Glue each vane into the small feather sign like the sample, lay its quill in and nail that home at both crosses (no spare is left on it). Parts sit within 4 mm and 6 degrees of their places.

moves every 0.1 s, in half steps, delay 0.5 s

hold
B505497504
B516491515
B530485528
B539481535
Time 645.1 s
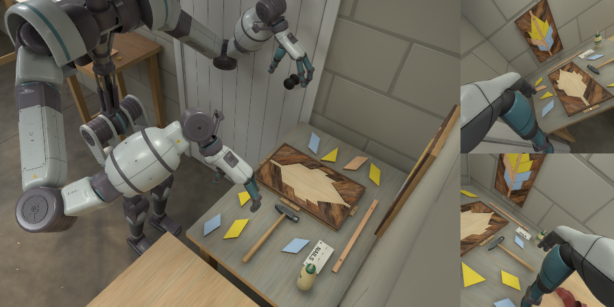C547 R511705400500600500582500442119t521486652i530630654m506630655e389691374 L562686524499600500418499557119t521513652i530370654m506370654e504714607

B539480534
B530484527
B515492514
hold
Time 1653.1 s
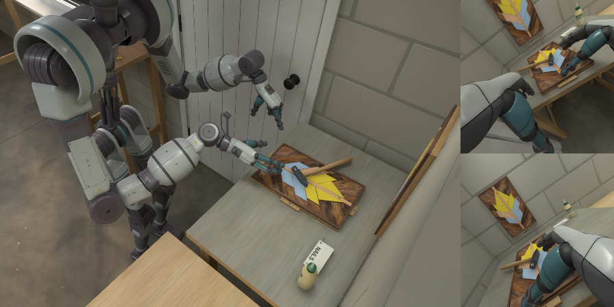C547 R548739470588540526532492405119t521488652i534628654m509628655e400749421 L548741523500600500421500562085t522514652i522370653m508445593e449746592

R542480486487500533500t500502498i500490500m500489500
R540486488487500533500t500505500i500490500m500489500
R543492489487500533500t500508500i500490500m500490500e584468510
R543492491487500533500t500510500i500489500m500490500e586464510
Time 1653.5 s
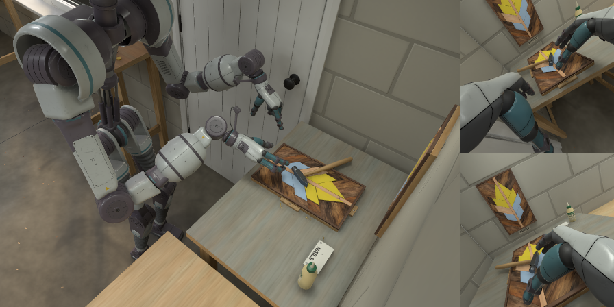C547 R555736467580556522532491406092t522501656i533614655m509614654e414746421 L548741523500600500421500562085t522514652i522370653m508445593e449745592

R545496491487500533500t500511500i500489500m500489500e584462515
R546502493487500533500t500511500i500495500m500495500e580462518
R546504495486500531500t500511500i500496500m500496500e579458520
R545506497486500531500t500511500e575454521
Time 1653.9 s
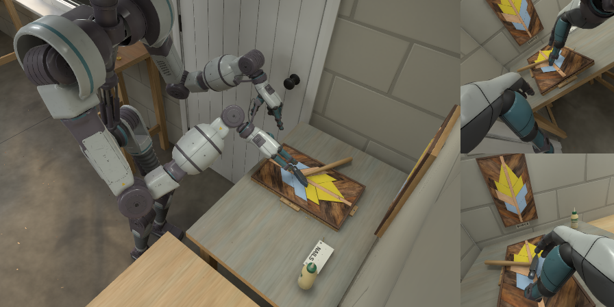C547 R563734464563576516534490407075t522506653i533601655m509600654e432741424 L548741523500600500421500562085t522514652i522370653m508445593e449745592

R546510499489500533500t500504499i500495499m500495499e579444512
R548512498489500533500t500499500i500499500m500499500e584432500
R547516496488500531500t500501500e583428498
R547512496488500529500t500506500i500498500m500499500e578424504
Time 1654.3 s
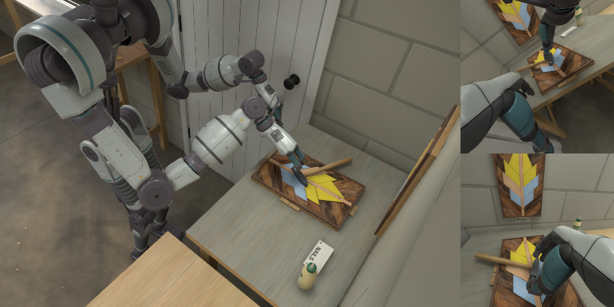C547 R572734462543590508537490408051t522519653i533590655m509590654e450732427 L548741523500600500421500562085t522514652i522370653m508445593e449746592

R537510497491500526500t501517497i499492498m500493498e563434508
R527506498493500519500t500501500i500501500m500501500e547450509
R514506498497500509500e525472505
R506500498499500502500i501505501
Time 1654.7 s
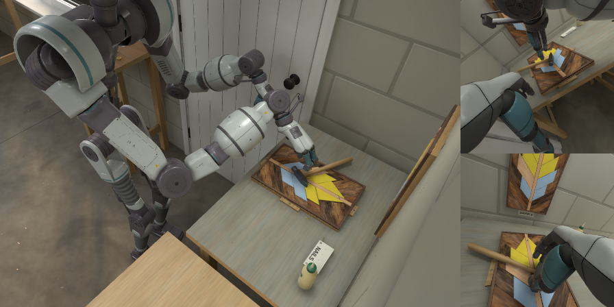C547 R581737462521598499539490408042t521524653i533587654m509587654e467719429 L548741523500600500421500562085t522514652i522370653m508445593e449746592

R500496500
hold
hold
hold
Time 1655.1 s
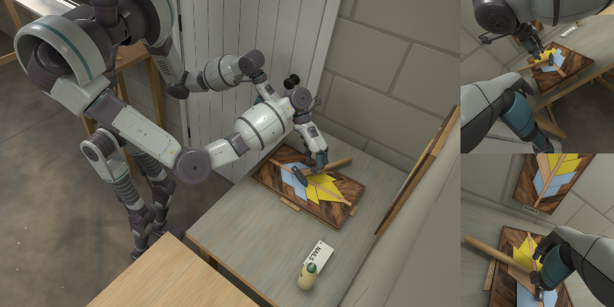C547 R587740461504600491540491409032t522533652i533585654m509585654e477708431 L548741523500600500421500562085t522514652i522370653m508445593e449746592

R500520500e502498491
R500540500e501494483
R499544498e503490480
R502532499e505484482
